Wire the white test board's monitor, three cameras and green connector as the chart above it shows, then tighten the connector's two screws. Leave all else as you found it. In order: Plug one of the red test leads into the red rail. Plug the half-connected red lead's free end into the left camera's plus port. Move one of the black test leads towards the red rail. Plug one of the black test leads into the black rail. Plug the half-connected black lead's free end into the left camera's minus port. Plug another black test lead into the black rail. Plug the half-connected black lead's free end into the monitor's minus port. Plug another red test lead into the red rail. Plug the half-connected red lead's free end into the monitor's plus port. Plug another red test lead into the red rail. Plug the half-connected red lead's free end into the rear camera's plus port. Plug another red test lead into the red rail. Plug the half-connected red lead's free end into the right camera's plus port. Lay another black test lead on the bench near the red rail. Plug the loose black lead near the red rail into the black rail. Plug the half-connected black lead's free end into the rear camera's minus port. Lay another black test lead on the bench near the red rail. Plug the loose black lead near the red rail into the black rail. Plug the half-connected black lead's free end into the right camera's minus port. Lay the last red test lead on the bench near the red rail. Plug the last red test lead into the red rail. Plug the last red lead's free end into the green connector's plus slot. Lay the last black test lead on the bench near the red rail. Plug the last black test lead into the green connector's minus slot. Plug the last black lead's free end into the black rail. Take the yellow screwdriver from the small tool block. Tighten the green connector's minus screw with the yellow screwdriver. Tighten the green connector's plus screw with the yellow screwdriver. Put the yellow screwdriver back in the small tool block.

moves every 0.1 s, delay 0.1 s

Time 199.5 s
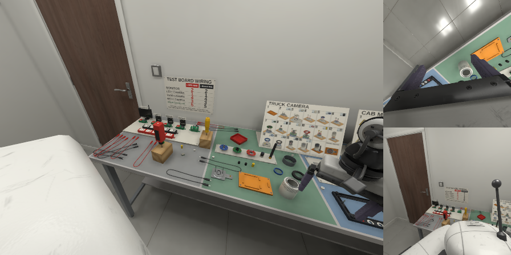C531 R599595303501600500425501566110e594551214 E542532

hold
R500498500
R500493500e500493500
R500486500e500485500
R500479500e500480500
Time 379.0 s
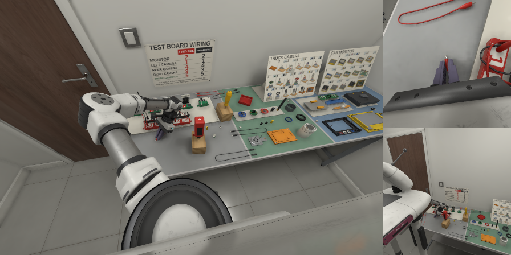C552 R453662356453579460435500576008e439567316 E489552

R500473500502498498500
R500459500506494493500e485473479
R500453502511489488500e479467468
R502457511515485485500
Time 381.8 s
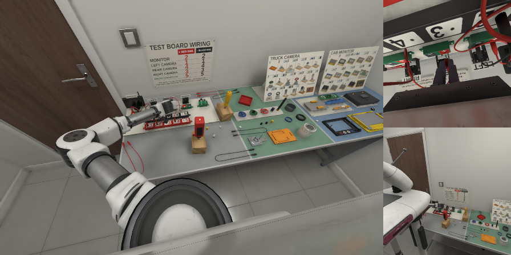C552 R462649414485562577402500480008e423585298 E489552

R501505499
R500504500
R500503500
hold
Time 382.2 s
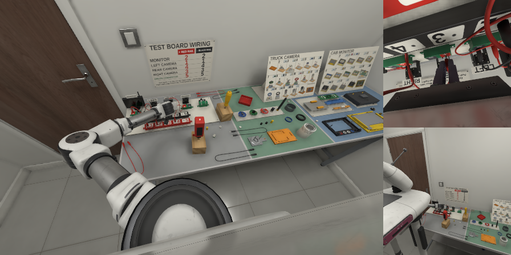C552 R462650414485562577402500480008e423587298 E489552

hold
R500504500
R500505500
R500506500
R500507500
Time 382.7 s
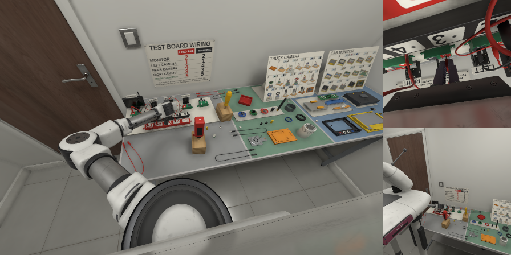C552 R462651414485561577402500480008e423588298 E489552

R500508500
R500509501
R500510501499500500500
R500510501
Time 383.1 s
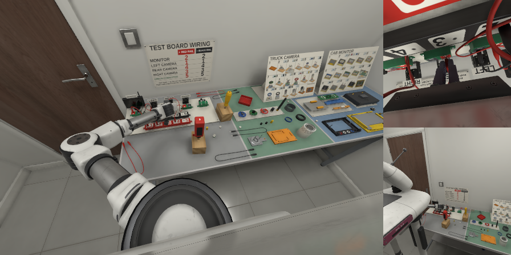C552 R462651415484561578402500480008e423589298 E489552

R500510501
hold
hold
R500502500
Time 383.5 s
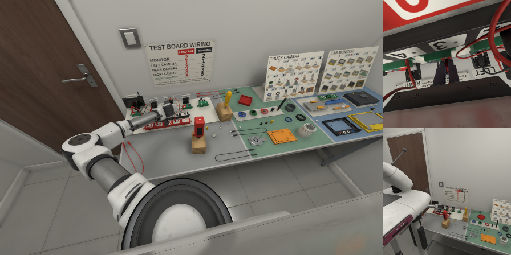C552 R462652415484561578402500480008e423590298 E489552

R500498500e500492502
hold
R500497500
hold
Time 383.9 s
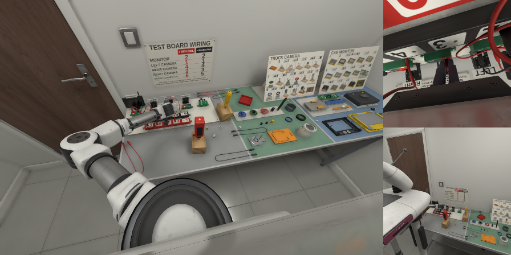C552 R462652414485562577402500480008e424588298 E489552

hold
R500498500501500500511
R500499500
hold
hold
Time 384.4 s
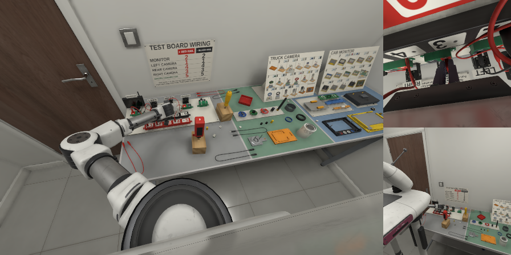C552 R462652414485562577402500480008e424588298 E489552

hold
hold
hold
hold
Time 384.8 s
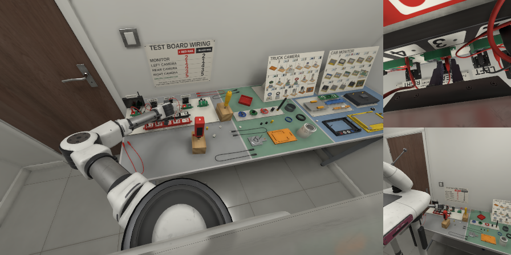C552 R462652414485561577402500480019e423588298 E489552

hold
R501491492
R503480484
R503466481e490475487
R502457482499501500503e491465488
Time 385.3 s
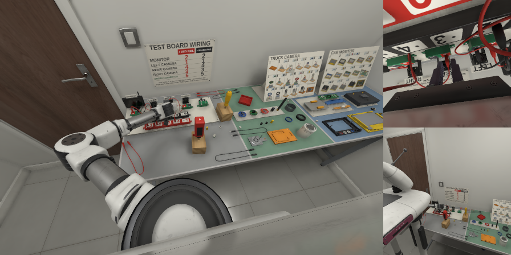C552 R463648411485561577402500480019e422586295 E489552

R499454484497504500500e492456485
R494458486493509499500e494451482
R489473484489515499500e496448478
R486490480486520500500e500449478
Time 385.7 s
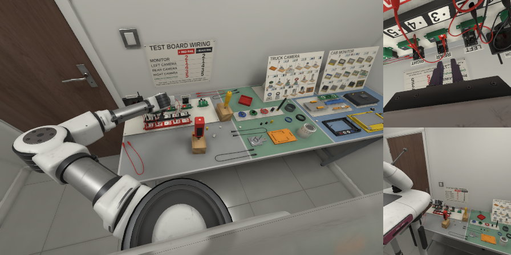C552 R463630403490565575401500487019e418568288 E489552

R484497479485522501500e503458483
R483497480485522502500e499482485
R484497480485522503500e492510486
R484499479484523504500
